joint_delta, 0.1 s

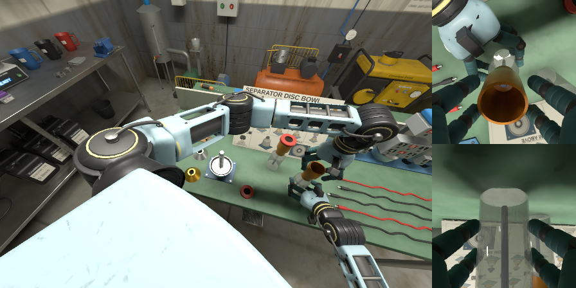R joints 18 32 -49 102 -147 32 91, 510 -20 56, 58 60 -55, -72 69 -1, 48, tips 19 -32 131, 19 32 131, -19 32 131, -19 -32 131. L joints 77 6 -75 70 -108 98 163, 511 -17 186, 1 1 -100, -20 98 1, 49, tips 19 32 131, 19 -33 131, -19 -33 131, -19 33 131. Torso joints 806. Base. Camera 105 53 637, 41 43 -80, 73 -69 0

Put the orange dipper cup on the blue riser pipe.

R500500500499500499500485t500511498i500482496m500482496r500518496 L500500500499500500499498t500497500i500503500m500503500r500498500
